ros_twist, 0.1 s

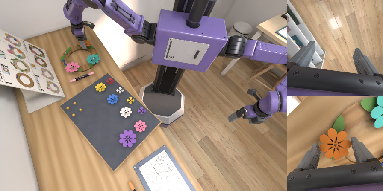R 22 -637 46, 1 0 -100, 94 33 1, 77. L 402 327 90, 0 1 -100, -11 99 1, 94. Base. Camera 721 -151 739, -48 -3 -88, -17 98 6

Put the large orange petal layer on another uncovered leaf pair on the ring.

right_twist: {linear: {x: -0.005, y: 0.002, z: -0.050}, angular: {x: 0.00, y: 0.00, z: 0.00}}
right_gripper: {position: 0.076}
left_twist: {linear: {x: 0.000, y: 0.000, z: 0.000}, angular: {x: 0.00, y: 0.00, z: 0.00}}
left_gripper: {position: 0.094}
cmd_vel: {linear: {x: 0.000, y: 0.000}, angular: {z: 0.00}}
